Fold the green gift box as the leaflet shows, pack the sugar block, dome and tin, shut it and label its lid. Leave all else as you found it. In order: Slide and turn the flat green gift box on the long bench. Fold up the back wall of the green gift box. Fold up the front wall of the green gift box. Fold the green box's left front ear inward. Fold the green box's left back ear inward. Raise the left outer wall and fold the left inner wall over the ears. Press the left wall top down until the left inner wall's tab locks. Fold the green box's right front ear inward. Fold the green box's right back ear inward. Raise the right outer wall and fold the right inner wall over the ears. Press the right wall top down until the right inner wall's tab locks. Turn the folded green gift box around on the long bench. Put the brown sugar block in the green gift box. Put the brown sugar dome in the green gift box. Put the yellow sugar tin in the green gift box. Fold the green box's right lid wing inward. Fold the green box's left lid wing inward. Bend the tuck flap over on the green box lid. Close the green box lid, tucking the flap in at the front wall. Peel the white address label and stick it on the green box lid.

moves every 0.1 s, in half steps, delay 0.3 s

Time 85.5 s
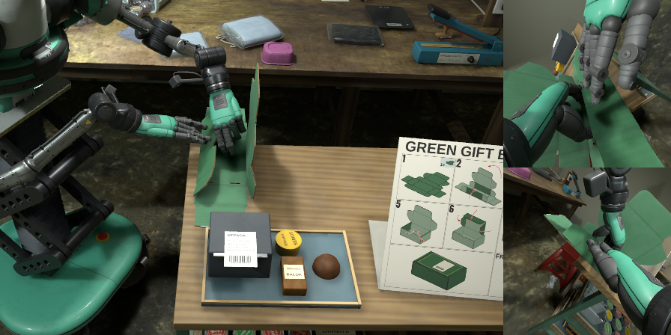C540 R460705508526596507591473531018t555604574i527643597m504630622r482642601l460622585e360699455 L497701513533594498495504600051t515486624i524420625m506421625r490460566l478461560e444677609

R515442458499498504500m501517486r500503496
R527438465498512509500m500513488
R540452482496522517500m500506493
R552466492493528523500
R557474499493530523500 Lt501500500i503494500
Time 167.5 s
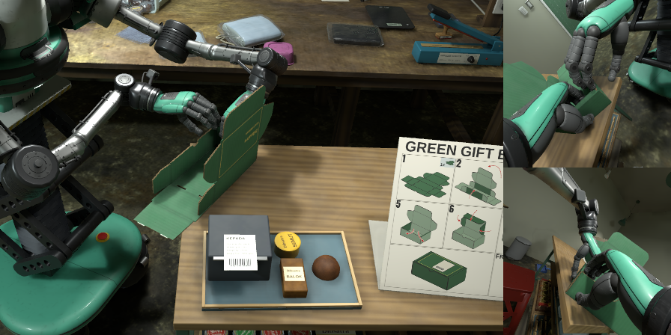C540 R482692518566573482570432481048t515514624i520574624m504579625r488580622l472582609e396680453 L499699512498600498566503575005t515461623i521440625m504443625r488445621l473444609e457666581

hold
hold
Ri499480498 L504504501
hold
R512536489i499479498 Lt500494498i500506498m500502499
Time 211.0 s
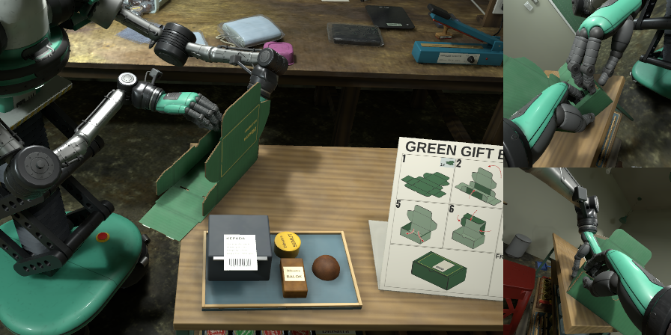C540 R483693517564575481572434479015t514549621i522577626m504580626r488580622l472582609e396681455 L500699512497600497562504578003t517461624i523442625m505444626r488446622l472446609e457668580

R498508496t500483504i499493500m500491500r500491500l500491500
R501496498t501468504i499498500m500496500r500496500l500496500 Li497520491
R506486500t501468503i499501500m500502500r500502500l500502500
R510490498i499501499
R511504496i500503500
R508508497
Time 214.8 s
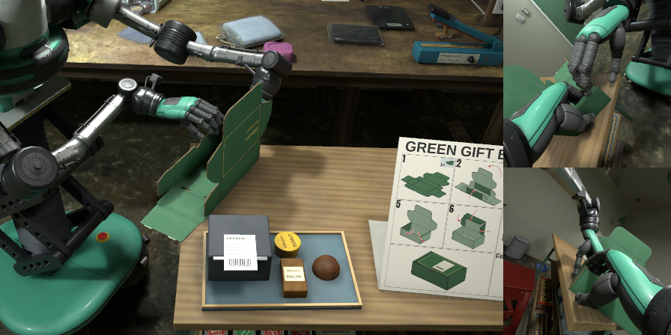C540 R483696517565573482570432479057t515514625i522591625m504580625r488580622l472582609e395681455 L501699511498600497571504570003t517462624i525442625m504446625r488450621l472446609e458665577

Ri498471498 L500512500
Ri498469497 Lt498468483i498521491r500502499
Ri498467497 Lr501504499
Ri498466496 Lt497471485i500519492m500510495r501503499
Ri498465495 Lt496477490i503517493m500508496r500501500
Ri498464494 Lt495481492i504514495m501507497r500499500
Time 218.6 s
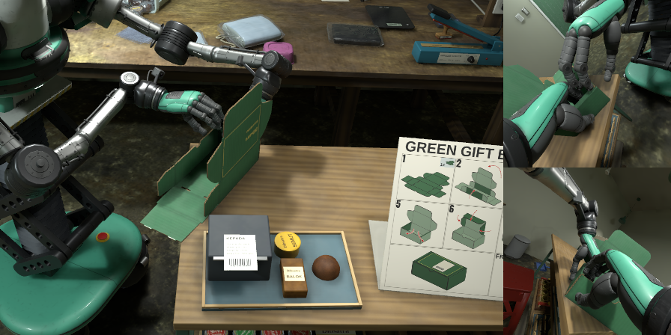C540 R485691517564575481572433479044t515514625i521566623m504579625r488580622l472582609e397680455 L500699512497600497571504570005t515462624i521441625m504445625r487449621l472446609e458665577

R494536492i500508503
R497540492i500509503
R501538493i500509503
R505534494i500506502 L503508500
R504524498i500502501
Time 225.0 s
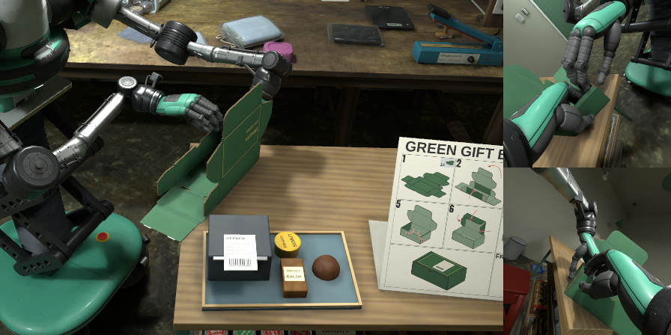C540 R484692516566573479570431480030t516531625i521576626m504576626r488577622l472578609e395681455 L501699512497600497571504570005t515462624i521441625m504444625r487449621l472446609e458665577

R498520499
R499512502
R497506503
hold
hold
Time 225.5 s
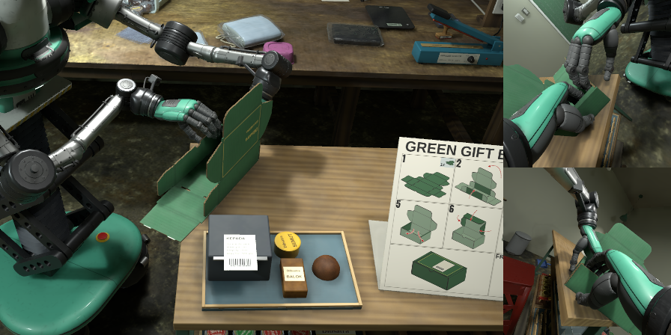C540 R482696514562576481573435479050t515515624i521579625m504579626r488580622l472582609e394681452 L501699512497600497571504570005t515462624i521441625m504444625r487449621l472446609e458665577

hold
R504484498
R508470499
R513472506
R512484513
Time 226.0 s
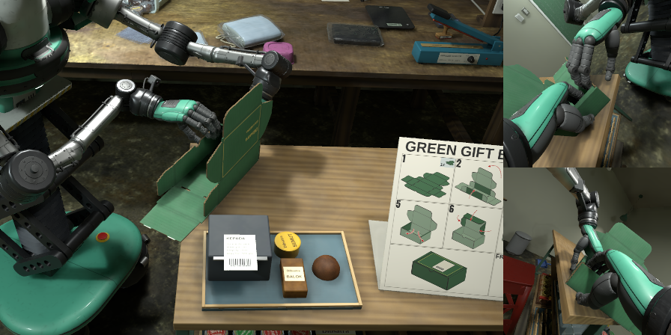C540 R482697514562576481573435479050t515515624i521580626m504579626r488580622l472582609e394682453 L501699512497600497571504570005t515462624i521441625m504444625r487449621l472446609e458665577

R509500511
R505512504
R502520501
R500520500
R501522498i501498500m500501499e498500496
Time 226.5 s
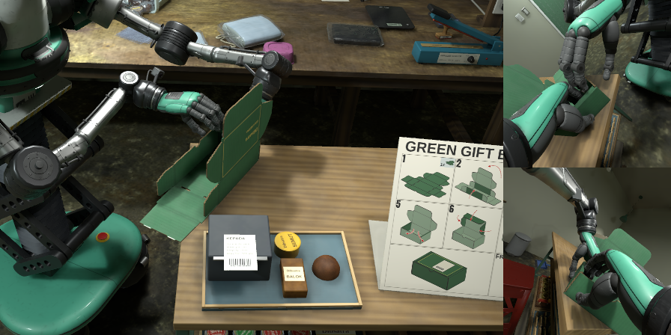C540 R484692516562576481573435479050t515515624i521580626m504579626r488580622l472582609e396680455 L501699512497600497571504570005t515462624i521441625m504444625r487449621l472446609e458665577

R501526498i501495500
R501528496i501493500
R502532494i500490500
Ri500487500m500499501
Ri500484500
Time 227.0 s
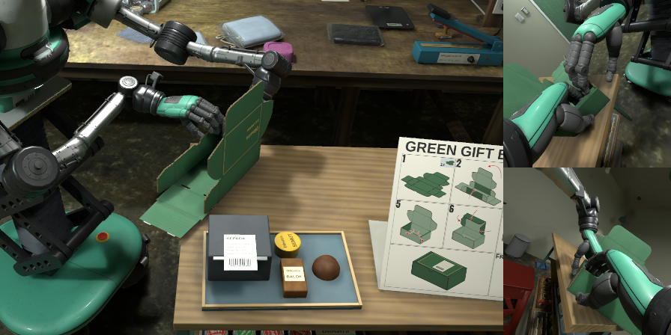C540 R484695517564574481571433479054t515515624i521587625m504580625r488580622l472582609e395681455 L500699512498600497571504570005t515463624i521441625m504445625r487449621l472446609e458665577

R507524495i500481500
Ri500479500
Ri499477499
Ri499476499
Ri499474498
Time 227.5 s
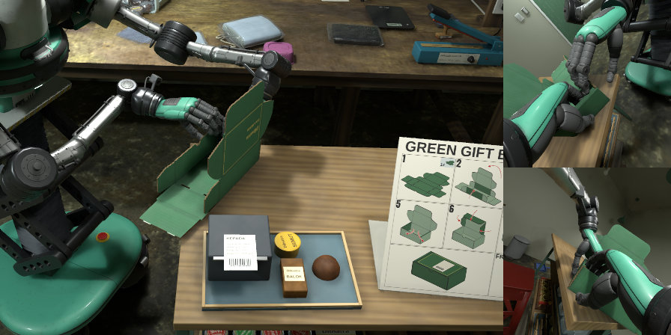C540 R483696516565573481570432479055t515515624i522589625m504579626r488580622l472582609e395682454 L500700512498600497571504570005t515463624i521441625m504445626r487449621l472446609e458665577

Ri499473498
Ri499471497 L503502500500500500500
Ri499470497 Lt499490497
Ri500469496
Ri500469496
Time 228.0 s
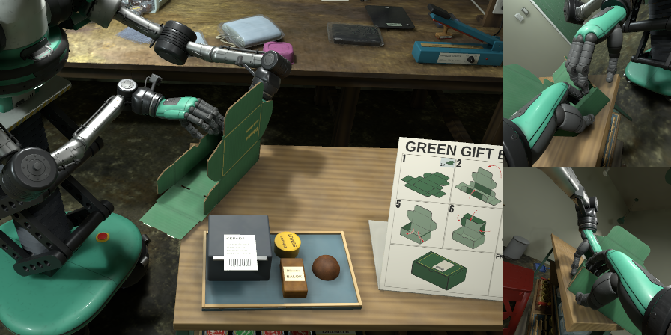C540 R483695516566573481570432479054t515515624i521587625m504579626r488580622l472582609e395682454 L500699512498600497571504570005t515463624i521441625m504444626r487449621l472446609e458665577

Ri500468495
Ri499467494
Ri499466494
Ri499465493
Rt500498500i500467494m500502500r500502500l500502500 Li500508497r500501500
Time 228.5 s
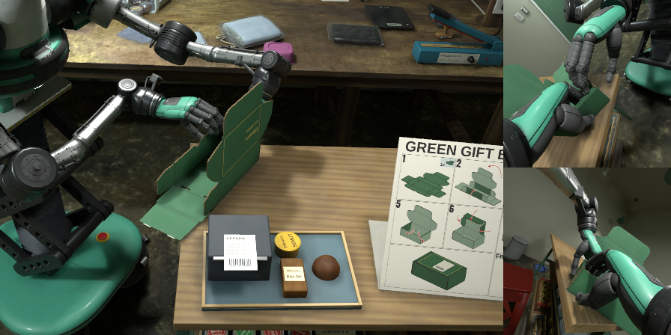C540 R484695516566573481569431478053t515515624i521585626m504579626r488580622l472582609e395682454 L500699512498600497571503570005t515463624i521441625m504444626r487449621l472446609e458666577

R501516498499498513500t500495500i500470495m500505500r500505500l500505500 Lt500496499i500504499m500501500
R500490497499496513500i500470494 Lt500501500i500499500m500499500r500500499
R490472499499494510500 Lr500499500l500499500
R473464500i500477494m500503499 Lt499502500i500499500m500498500r500498500l500498500
R460458479505504515500i500499500m500502500e494492479 L502488507500492500500t499502500i500498500m500498500r500497500l500497500
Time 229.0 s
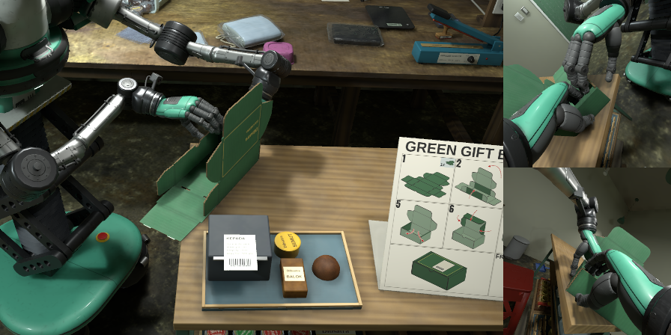C540 R484694516565574481571432479055t515512624i521582626m504582626r488583622l472586609e395681454 L501699512498600497571503570006t515463624i521440625m504444626r487448622l472446609e458666577

R451456447513512530500i500516504e490488472 L506466518500476500500t500503500i500497500m500496500r500496500l500496500
R449458424519518543500i500524505e489488470 L504450522502466501500t500509500i500491500m500490500r500486500l500491500
R449462419519518548500i500519502 L503444518502464501500t500514500i500487500m500487499r500483500l499486501
R447462417519518548500i500511501 L501440508500474500500t500512500i500489500m500487500l498484501
R449462416519518548500i500505500 L499436504i500495500r500491500l500489500
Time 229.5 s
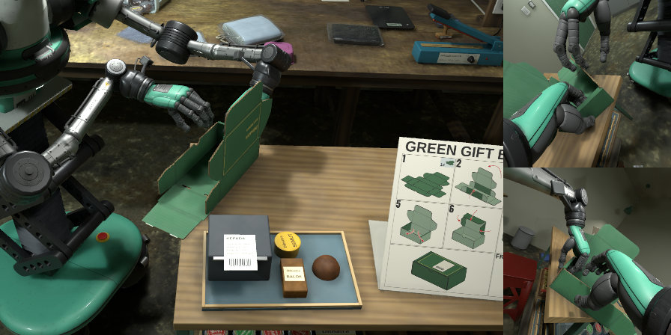C540 R475685509552584485580446473052t515510624i521568624m504585625r488585622l472587609e394679449 L502695514498600497563504578014t515467624i521436625m504440626r487444622l472442609e458666580

R452468424517518544500e502482483 L492446501500490500500i500501500m500497500l501494499
R462474437513514537500e510432443 L487466499503478500500i500501500
R468476446511512533500e508396417 L482482500503468500500
R463482454520510528500e487406417 L480488499503460500500
R450492481540506518500e454448428 L476488495503452500500
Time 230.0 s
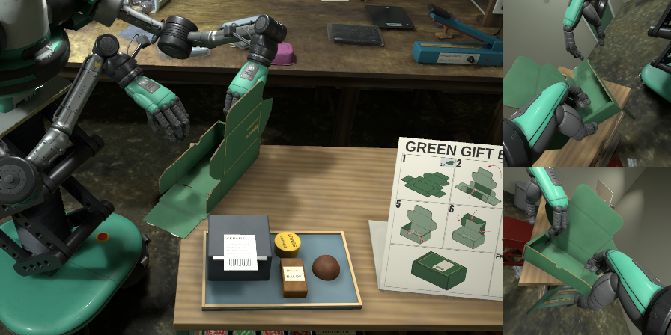C540 R461676489512599495588487454060t515509624i521584625m504585626r488585622l472587609e392677444 L501681516498600497547503588040t515480624i521426626m504426626r487426622l472424609e458665585

R442502500553504509500e426478433 L471488491504446501500
R438506510561502506500e405502444 L468488488504444501500
R438510510561500506500 L469494487506442500500
R440512511561500506500 L471496485506442500500
R440512511561502506500e378534482 L470500482503442500500
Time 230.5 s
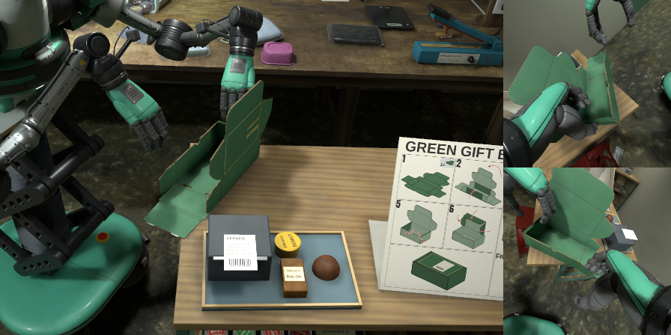C540 R448674484496597525585517450061t515509624i521584625m504585626r488585622l472587609e384660424 L495677515499600500508500600040t515480624i521426626m504426625r487425622l472423609e454670593

R440512511561502506500 L472502481503444500500
R440514511561500506500 L473504476504444501500
R440516511561500506500 L473512474504442501500
R451512511549500505500 L471520469502442501500
R475506505527502502500 L469528468502444501500
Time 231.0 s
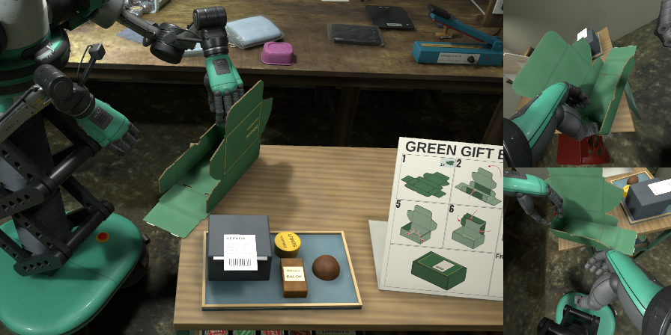C540 R432676489492569572583544467061t515509624i521584625m504585626r488585622l472587609e355666417 L487677510499600503458497590040t515480624i521426626m504426625r487425622l472423609e451675595

L477526472502454501500
R502502501 L488514484500474500500
hold
hold
hold
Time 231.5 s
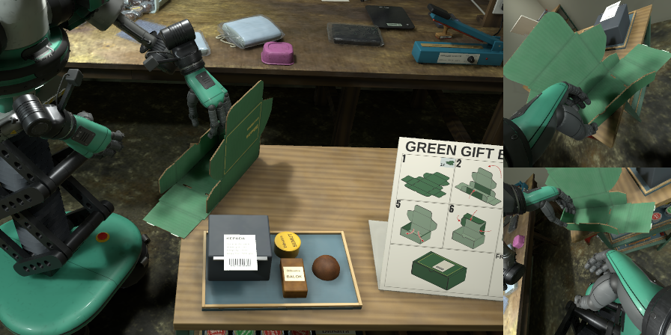C540 R424677491492545589582554480061t515509624i521584625m504585626r488585622l472587609e333661416 L481682503496600503422495562040t515480624i521426626m504426625r487425622l472423609e449679588

hold
hold
L499498502
L497496503
L497498503502500501500
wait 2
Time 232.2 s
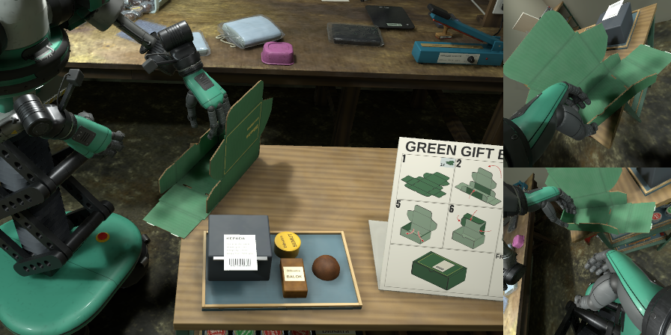C540 R424677492492545589582554480061t515509624i521584625m504585626r488585622l472587609e333661416 L480682503496600503421495561040t515480624i521426626m504426625r487425622l472423609e449679587

hold
L500516506500498500500t500494500i500505500m500505500r500505500l500506500
L501532508500496500500
L501540508500494500500t500494500i500506500m500505500r500505500l500506500
L500536506500494500500t500495500i500506500m500505500r500505500l500505500
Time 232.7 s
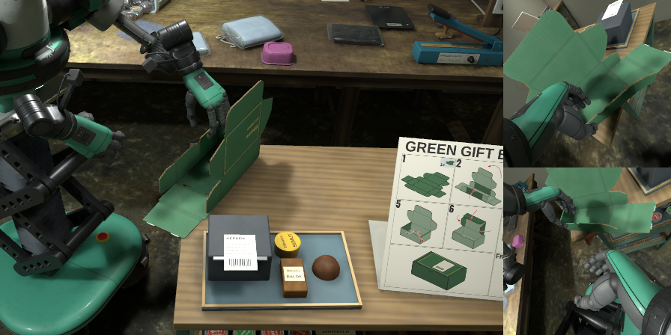C540 R424677492492545589582554480061t515509624i521584625m504585626r488585622l472587609e333661416 L480682503495600503421494561040t515480624i521426626m504426625r487425622l472423609e449679587

L502532504t500496500i500506500m500505500r500505500l500505500
L500530503t500495500i500506500m500505500r500505500l500505500
L502528501t500496500i500506500m500505500r500505500l500505500
L501524498t500496500i500506500m500505500r500505500l500505500
L501514498t500495500i500506500m500506500r500505500l500505500
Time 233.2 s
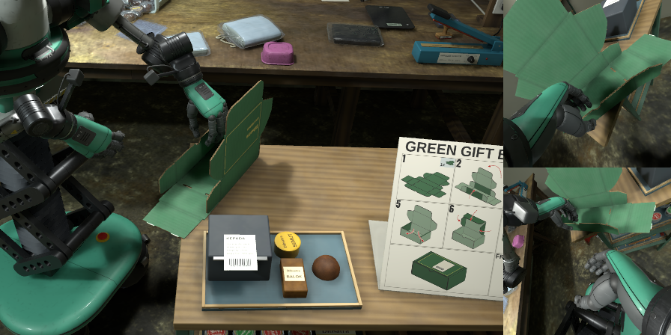C540 R424677492492545589582554480061t515509624i521584625m504585626r488585622l472587609e333661416 L480691505495600503418494558023t515472625i521435626m504434625r487434622l472433609e446682590

Lt500495500i500506500m500506500r500505500l500505500
L500500500t500495500i500506500m500506500r500505500l500505500
Lt500495500i500506500m500506500r500505500l500505500
Lt500495500m500505500r500505500l500505500
L502500501t501488495i499508496m501503498r500508500l500507500
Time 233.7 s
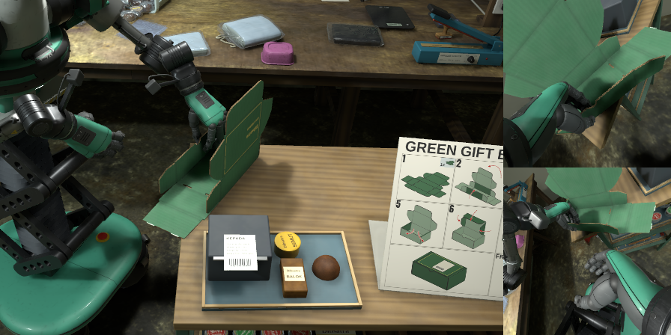C540 R424677492492545589582554480061t515509624i521584625m504585626r488585622l472587609e333661416 L481696505495600503418494558007t515465625i521444626m504443626r487441622l472441609e444683592

L510498504500510500500t503476488i499514493m501504496
L522498506500522500500t504466482i498520490m501507495
L532496506498532499500t504468483r502506497
L539498507500536500500t503469484
L541498504500538500500i497521490
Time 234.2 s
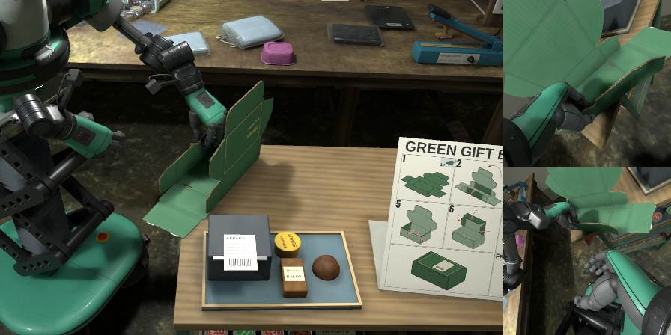C540 R424677492492545589582554480061t515509624i521584625m504585626r488585622l472587609e333661416 L481696505495600504420494560000t515461624i521447626m504448624r487451622l472450609e444683592

L541500504500538500500r501504498
L537502503499534502500
L530500502497528500500
L517500502498516499500
hold
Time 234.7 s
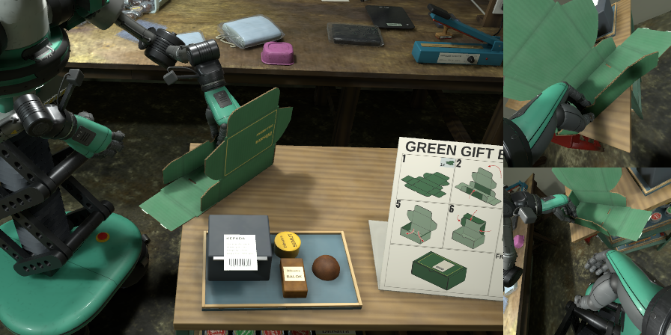C540 R424677492492545589582554480061t515509624i521584625m504585626r488585622l472587609e333661416 L491695506497600505442494582000t516460624i521447626m505449624r488452622l472451609e448679595

L500500500
hold
Lm500505497r500503498
hold
hold
L497500500502502501500
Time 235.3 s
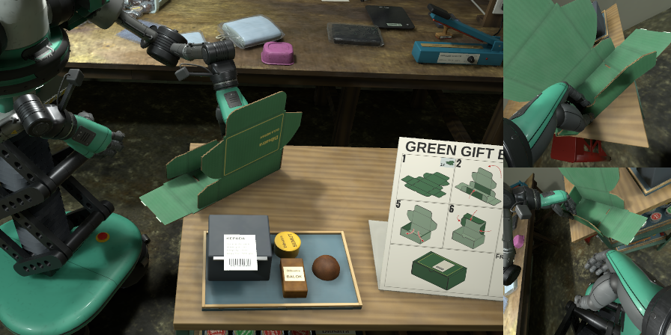C540 R424677492492545589582554480061t515509624i521584625m504585626r488585622l472587609e333661416 L495696507498600504453495588000t516460624i521447626m505449624r488452621l472451609e449677595

hold
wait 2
Rt505502501i500503500
Rt529517499i501516498m500510501r500504500 Li498522489m500504498
Rt551541487i503537489m500533499r499514499l497507498
Rt549562469i505547479m500552488r497535493l493520491
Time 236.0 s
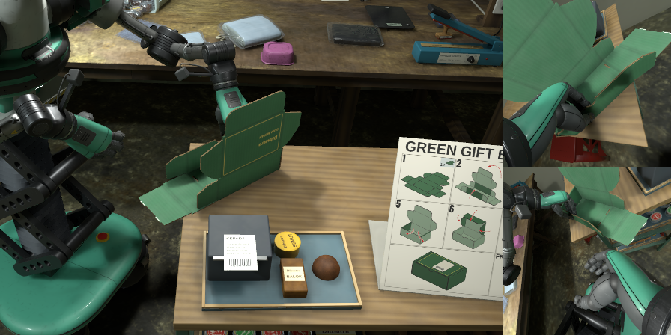C540 R424677492492545589582554480061t515509624i521584625m504585626r488585622l472587609e333661416 L495696507497600505454495589000t516460623i521447626m504449624r488453621l472451609e449677595

Rt519570456i505539476m500552478r495551479l490528483
Rt490556462m500533479r496541478l491525482
Rt483531478i501508492
Rt488512493i500503496m500505494r499507493
Rt493503500l500501498
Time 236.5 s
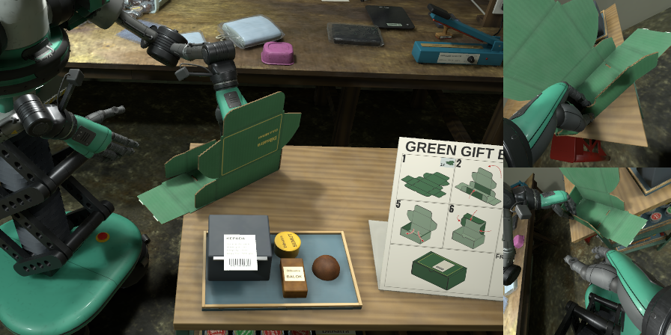C540 R424677492492545589582554480050t575572596i526635606m504638616r485622614l466606600e333661416 L495696507497600505454495589000t516460624i522447626m504449624r488452621l472451609e449677595

R509516505t496501501 L498502499
R525548511500500497500t498501499l500499500 L498508499
R539560513l499504495 L500514500
R545550512500500497500 L500518500
R552528508 L500522500
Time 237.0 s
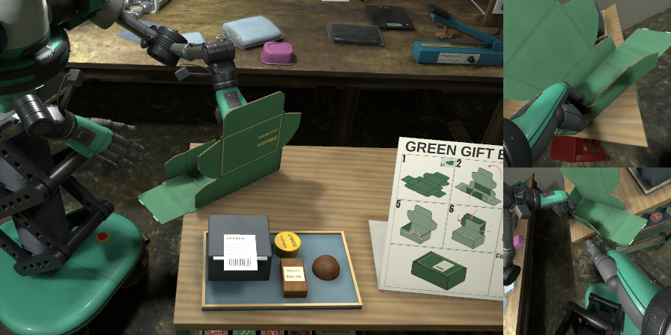C540 R425678492492545589582554480030t556603576i527643597m504653602r482645598l461619590e334662416 L495696507497600505454495589000t516460624i522447626m504449624r488452621l472451609e449677595

R557512505498502499500 Lt502469484m500503499
R556502493l500499501 Lt504469484i498519491m501506497
R550500480l500499501
R544500467m500500501l499502497
R540500463m501500501l499504495
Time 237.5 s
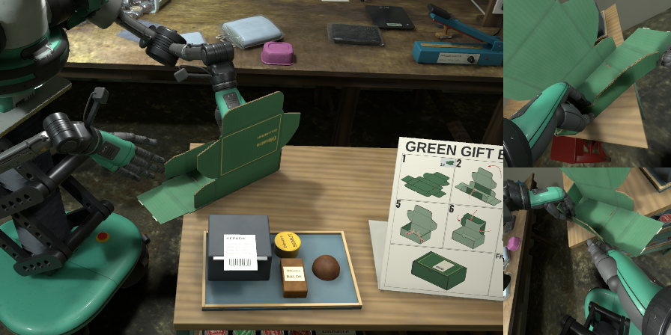C540 R437689495492546589583552480030t556604574i527643597m504653602r482645598l461621588e344674422 L495696506498600504454496589000t516460624i522447626m504449624r488453621l472451609e449678595

R543500469m501501499
R550498480
R552500498i501503497
R552500513
R546500527i502502497
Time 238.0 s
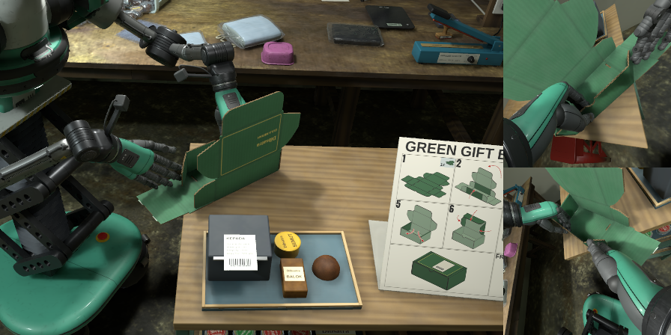C540 R448689488493546589583552480029t556604574i526641599m505653603r482645598l460620588e353676423 L495696506498600504454496589000t516460623i519447625m505449624r488452621l472451609e449678595

R539500534
R531500540
R520500547i501500500
R510500540i501500500
R506500521l500499501
